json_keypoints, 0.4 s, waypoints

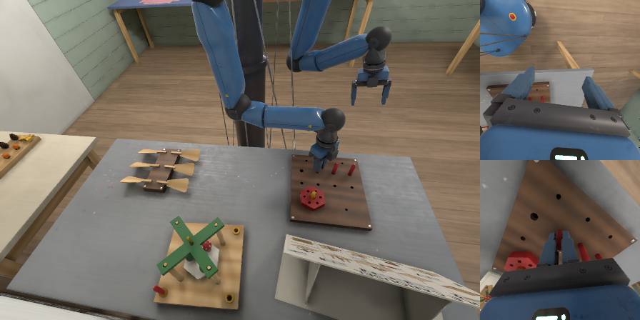R 380 2 36, 1 0 -100, -9 100 0, 13. L 310 287 173, 19 6 -98, 73 66 18, 94. Base. Camera 717 -487 721, -59 28 -76, 51 86 -8
{"right": {"points": [378.8, 2.6, 155.9, 381.6, -14.0, 35.9, 378.7, 18.8, 35.8]}, "left": {"points": [287.6, 280.2, 290.7, 351.6, 324.8, 183.2, 268.2, 249.8, 162.8]}, "base": [0.0, 0.0, 0.000]}

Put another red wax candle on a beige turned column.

{"right": {"points": [380.2, -2.8, 183.9, 382.5, -12.9, 63.9, 380.8, 7.0, 63.9]}, "base": [-0.1, -0.1, 0.000]}
